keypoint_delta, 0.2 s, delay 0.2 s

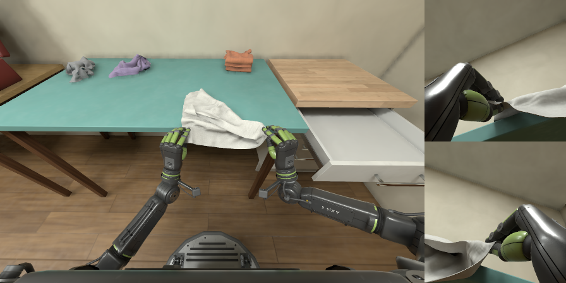R 185 333 352, -37 -18 91, 7 -98 -17, 0, tips 14 40 126, 22 49 125, 4 49 126, -13 47 122, -27 49 109. L -89 346 358, 30 -21 93, 6 98 20, 0, tips 13 -40 125, 20 -51 126, 3 -48 125, -13 -47 122, -28 -49 109. Base. Head 0 48. Camera 1158, 0 74 67, 100 0 0

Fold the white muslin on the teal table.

R501449501501544501498543508t502522492i497488494m501493496r500500500l500500500 L487439499503551499506550507t504479492i500513495m501504498r500499500l500500500 B500500500
